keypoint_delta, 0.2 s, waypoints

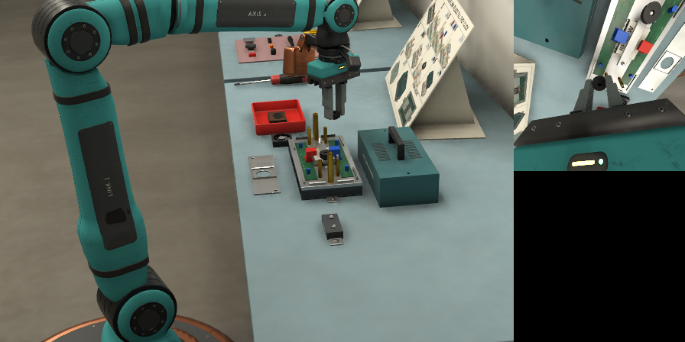R 133 675 1685, 0 100 0, -79 0 -61, 23. Base. Camera 782, -2 43 90, 100 5 0

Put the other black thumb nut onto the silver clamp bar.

R487494485472501492526501507 B500499500
